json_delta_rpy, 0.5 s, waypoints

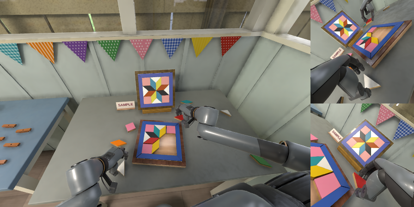R 508 -304 84, 22 0 -98, 97 7 21, 32, tips 17 22 123, 26 71 125, 6 71 124, -13 41 60. L 365 71 45, 0 0 -100, -82 58 0, 54, tips 17 -12 123, 27 -82 125, 6 -82 124, -13 -40 66. Base. Camera 129 -25 624, 69 -22 -69, -30 -95 0

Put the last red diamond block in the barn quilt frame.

{"right": {"position": {"x": -60.4, "y": 94.3, "z": -4.8}, "rotation": {"roll": 0.6, "pitch": -3.6, "yaw": 18.7}, "grip": 0.18, "thumb": {"thumb_x": 0.4, "thumb_y": 3.6, "thumb_z": -0.5}, "index": {"index_x": 0.1, "index_y": -2.6, "index_z": -0.4}, "middle": {"middle_x": 0.0, "middle_y": -1.6, "middle_z": -0.3}, "ring": {"ring_x": 0.1, "ring_y": 0.0, "ring_z": -0.1}}, "left": {"position": {"x": 0.1, "y": 0.0, "z": 0.1}, "thumb": {"thumb_x": 0.1, "thumb_y": 0.2, "thumb_z": 0.0}, "index": {"index_x": 0.0, "index_y": -0.8, "index_z": 0.0}, "middle": {"middle_x": 0.0, "middle_y": 0.5, "middle_z": 0.0}, "ring": {"ring_x": 0.0, "ring_y": 0.0, "ring_z": 0.1}}}
